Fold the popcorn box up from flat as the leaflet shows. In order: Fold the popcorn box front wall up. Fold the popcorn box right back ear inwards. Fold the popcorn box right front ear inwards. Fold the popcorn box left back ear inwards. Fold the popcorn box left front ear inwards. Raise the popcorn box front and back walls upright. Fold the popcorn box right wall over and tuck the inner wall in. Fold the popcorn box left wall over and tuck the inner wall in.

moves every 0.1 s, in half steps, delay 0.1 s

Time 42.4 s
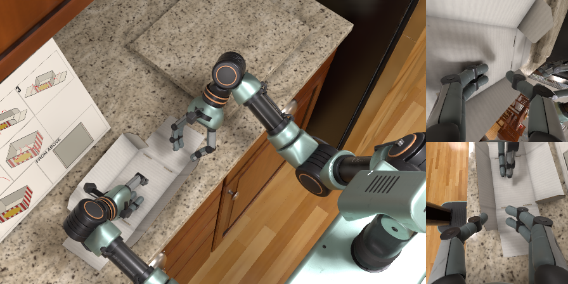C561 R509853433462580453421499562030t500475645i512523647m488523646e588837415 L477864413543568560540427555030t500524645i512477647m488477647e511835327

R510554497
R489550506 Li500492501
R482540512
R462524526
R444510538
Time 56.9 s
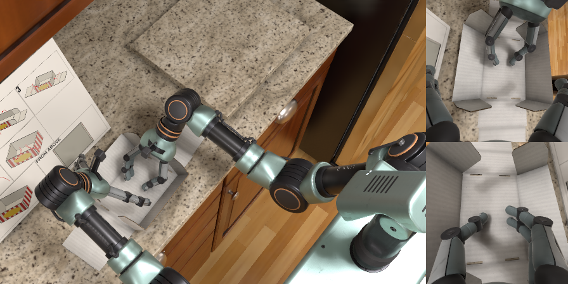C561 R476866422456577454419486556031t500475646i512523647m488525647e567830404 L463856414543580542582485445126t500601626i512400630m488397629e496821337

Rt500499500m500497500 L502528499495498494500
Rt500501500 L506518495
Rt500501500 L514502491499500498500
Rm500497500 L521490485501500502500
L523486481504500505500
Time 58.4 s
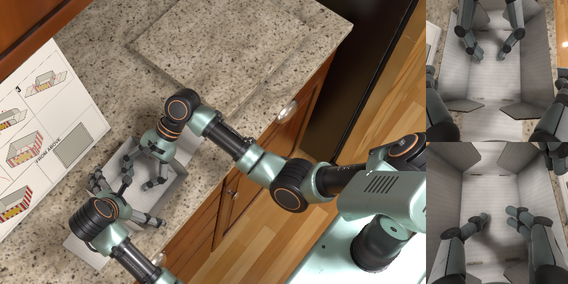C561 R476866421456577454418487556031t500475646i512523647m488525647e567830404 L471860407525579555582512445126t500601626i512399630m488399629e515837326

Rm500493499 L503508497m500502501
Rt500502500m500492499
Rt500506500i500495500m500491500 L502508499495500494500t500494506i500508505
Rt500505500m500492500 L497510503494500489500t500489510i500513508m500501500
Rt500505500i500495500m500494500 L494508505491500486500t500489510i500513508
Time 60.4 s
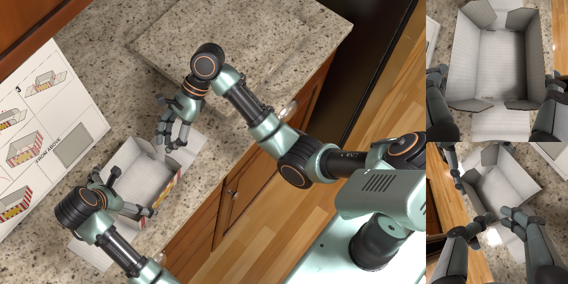C561 R497845438463579451469539587012t500484645i512514647m488514646e575829420 L469859409533580550583500444126t500585638i512415639m488410636e508832330

R570512523465552467500 Lt500494504i500505503m500505503
R571518517466552465500 Lt500494503i500506503m500507503
R570524513469550466500 Lt500493504i500507504m500508504
R566530511472546469500 L502502499t500492504i500508504m500507504
R558532507476540473500 L500500497503500497500t500492504
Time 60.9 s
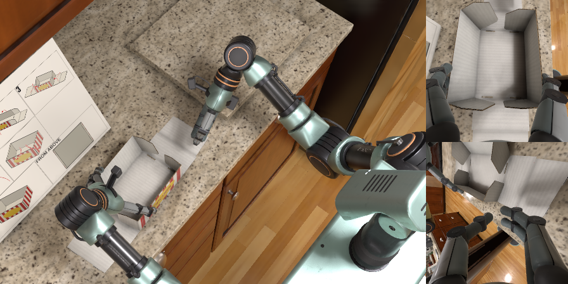C561 R516850443463575446525565572012t500484645i512514647m488514646e595834427 L469858409533580550583501444126t500580641i512420642m488415638e508832330

R542530507484528480500 L496488493509500492500t500490504i500509504m500507504
R528526506490516488500 L491474486517500486500t500489504i500509504m500508504
R515522506 L485460481526500481500t500486506i500513506m500512506
R505518503499502498500 L485452476529500479500t500487505i500512505m500513506
R503516503 L487452475528500480500t500488504i500511504m500513506
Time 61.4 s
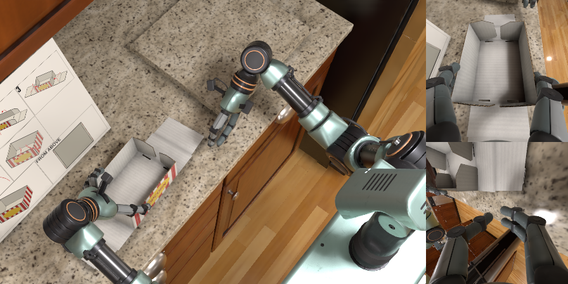C561 R522858446462574444542567561012t500484645i512514647m488514646e603835428 L466849405543563564583500444118t500565648i512435649m488426645e502833321

R503516503 L487456475526500481500t500484503i500513503m500517506
R499516506 L486456473527500483500t500483501i500514502m500517506
R495514504 L487464477521500485500t500483501i500512501m500518506
L493482488512500493500t500483500i500509500m500521506
L499494496t500482500i500507500m500525506
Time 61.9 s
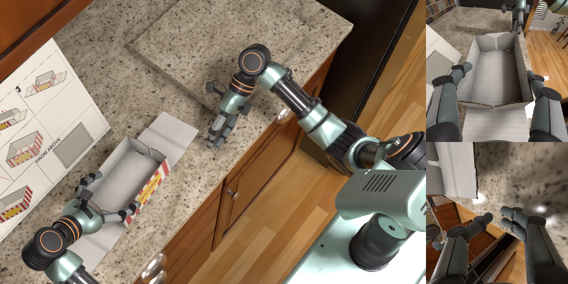C561 R521861447462574444541567561012t500484645i512514647m488514646e602835428 L463840401550546574583500444103t500559649i512452651m488426646e496833311

R503498500 Lt500481499i500506499m500527505
Lt500480499i500505498m500528504
Lt500479499i500505498m500529504
Lt500476499i500505499m500531504
R502496496 L502498496t500476499i500504499m500530504
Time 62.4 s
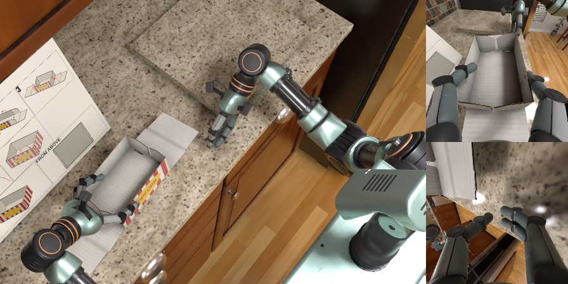C561 R522861447462574444541567561012t500484645i512514647m488514646e602835428 L463840401549546574583500444098t500558647i512459649m488427645e496833311

Lt500482499i500499499m500526503
Lt500489500i500493499m500522504
L503498497t500493500i500489499m500519504
Lt500495500i500489499m500516504
Lt500495501i500491500m500515504
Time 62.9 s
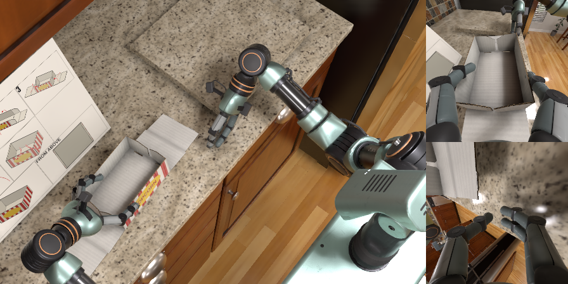C561 R522861447462574444541567562012t500484645i512514647m488514646e602835428 L463840400550546574583500444104t500561645i512450647m488428644e496833311

Lt500496501i500493500m500513504
Lt500496501i500495500m500512503
Lt500492501i500499500m500513503
R506484495500502500500 L509508505498502507500t500486501i500505500m500516503
R510464490500506500500 L520522518494504518500t500478501i500511500m500521504
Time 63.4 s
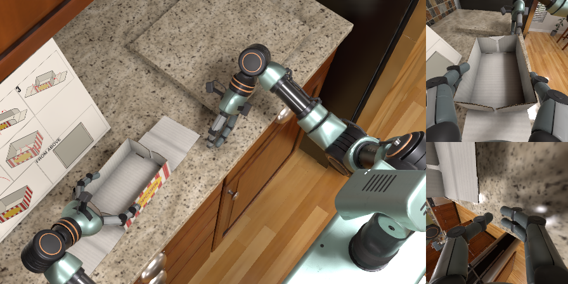C561 R522860446462574445542567561012t500484645i512514647m488514646e603835428 L464841401549547573583502444107t500562645i512446648m488430645e497833312

R509452485500508500500 L527532524493506524500t500471500i500516500m500527504
R504452486500506500500 L527534524492506522500t500473500i500512500m500527504
R473456483 L521534516493504516500t500478501i500505500m500524504
R430458477502500499500 L515532511496502511500t500485501i500495500m500521504
R390462466503500497500 L508532509498502507500t500490501i500491500m500519504
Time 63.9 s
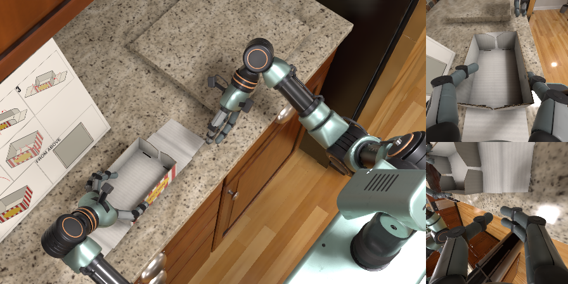C561 R513847442460575447545566560012t500484645i512514647m488514646e597834427 L470852407543559568579512440099t500559645i512458648m488427644e505836318

R364468454505500496500 L504530505t500492501i500489500m500516504
R369484442506500495500 L503520500t500494501i500491500m500515504
R385496432507500496500 L503508497t500495501i500493500m500514504
R411510433507502496500 Lt500495500i500495499m500513503
R426518439506502498500 Lt500493501i500498500m500513504
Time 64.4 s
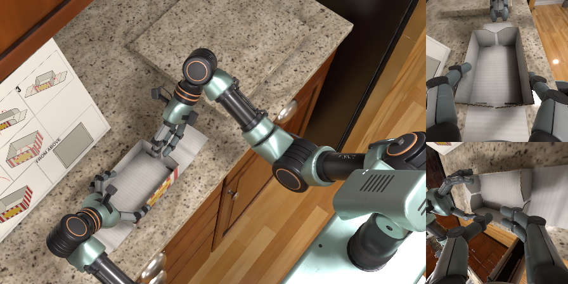C561 R482846426464579450548561563012t500484645i512514647m488514646e566827412 L470856407543560568579513439107t500562645i512446648m488429644e506836319

R452534457504500499500 Lt500488501i500503500m500516504
R475546476504500499500 Lt500482501i500508500m500520504
R493556488 Lt500476501i500513500m500524504
R499560493500502500500 Lt500476501i500511500m500525504
R499552496 L503498500t500479501i500505500m500523504
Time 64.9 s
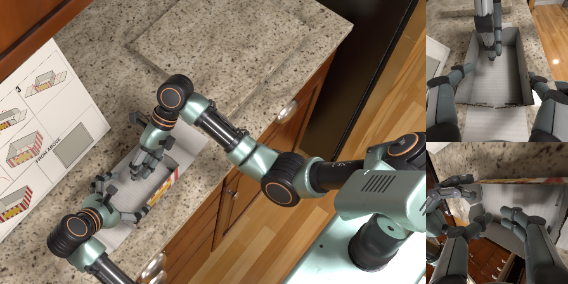C561 R477858421465580452548560564012t500484645i512514647m488514646e563827405 L470855407543560568579512439100t500559645i512457648m488428644e506836319

R500542497 Lt500485501i500497500m500520504
R502530499 Lt500489501i500493500m500518504
R503520500502500499500 Lt500492501i500491500m500516504
R503512500 Lt500494501i500492500m500514504
Rm500501501 Lt500495501i500493500m500513504
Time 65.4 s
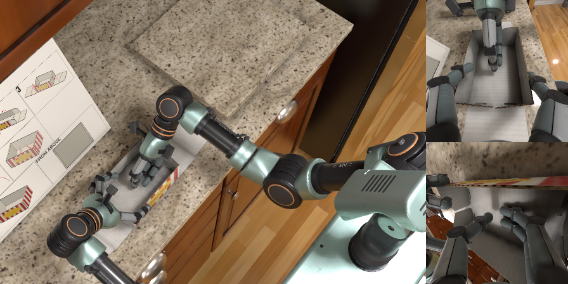C561 R476866420465581452549559564010t500484645i512511646m488512645e563827405 L470856407543560568579512439105t500561645i512449648m488428644e506836319

Ri500503501 Li500495499m500512503
Ri500504501m500503502 Lt500493501i500499500m500514504
Ri500505502m500504502 Lt500489501i500503500m500516504
R502504499 Lt500495501i500502500m500507502
R503506497i500506502m500505502 L503498500t500501500i500499500m500499500
R503508497i500507502m500506502 L503500500t500502500i500497500m500498500
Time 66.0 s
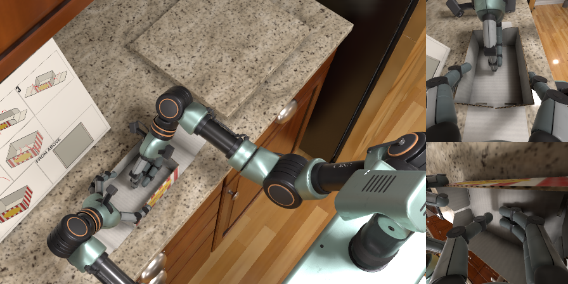C561 R476866420465581453549559564009t500484645i512511646m488511646e563827405 L470856408543560568579512440108t500562645i512447648m488427644e506836319

Lt500503500i500495500m500497500
Ri500508502m500507502 Lt500504500i500495500m500497500
L502502499t500510500i500487500m500495500
Ri500509503m500508503 Lt500515498i500479497m500489496
Ri500509503m500508503 Lt500512497i500480495m500489494
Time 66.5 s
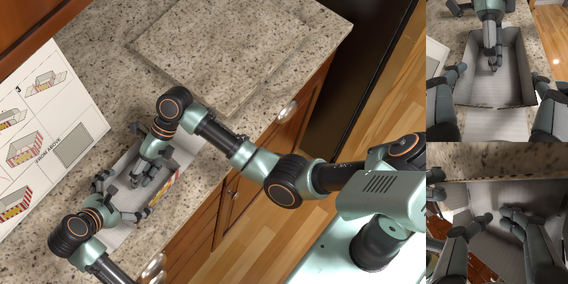C561 R476866420465581453548559564010t500484645i512511645m488512646e563827405 L470856408543560568579513439126t500576644i512429647m488415641e506836319

Ri500510503m500509503 Lt500509497i500487496m500492495
hold
Ri500511503m500510503 L500500500494498502500i500497499m500500499
Rm500510504 L501502502487498503500m500503501
Ri500511504 L502506506477496506500m500507504
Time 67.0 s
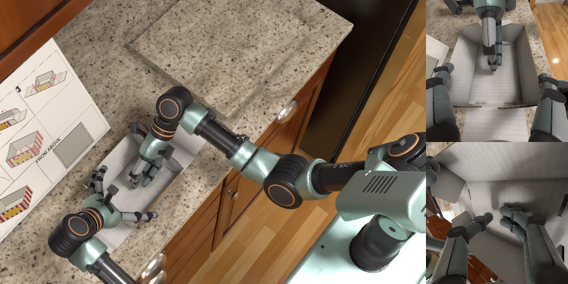C561 R476866420465581453548559564011t500484645i512513646m488513646e563827405 L470857407541565564579510440126t500582642i512420643m488411637e507836320

Ri500511504m500510504 L502508509468496508500m500508505
L500508510468496508500m500507505
Ri500511503m500510503 L499506508474496506500t500499500m500505503
L498504507483498504500
L497500505
